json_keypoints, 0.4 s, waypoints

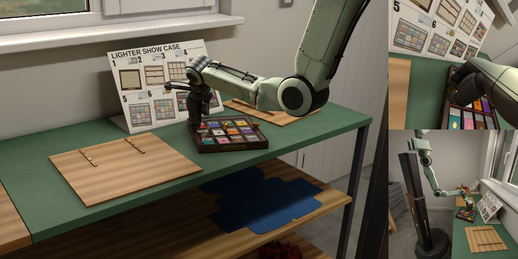R 442 -398 54, 1 -1 -100, 2 -100 1, 16, tips 19 39 148, 30 73 149, 7 74 149, -13 52 67. Base. Camera 339 965 629, 7 -91 -40, -100 -8 1
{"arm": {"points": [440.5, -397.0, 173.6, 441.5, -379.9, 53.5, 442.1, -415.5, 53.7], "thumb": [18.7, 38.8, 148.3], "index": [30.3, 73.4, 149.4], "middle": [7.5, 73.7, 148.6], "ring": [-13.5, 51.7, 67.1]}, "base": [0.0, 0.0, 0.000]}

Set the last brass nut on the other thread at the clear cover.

{"arm": {"points": [442.9, -399.0, 173.3, 449.0, -390.5, 53.3, 437.5, -407.6, 53.3], "thumb": [21.6, 52.9, 144.2], "index": [29.0, 66.7, 147.3], "middle": [7.5, 69.3, 146.7], "ring": [-13.4, 51.2, 67.0]}, "base": [0.1, 0.1, 0.000]}
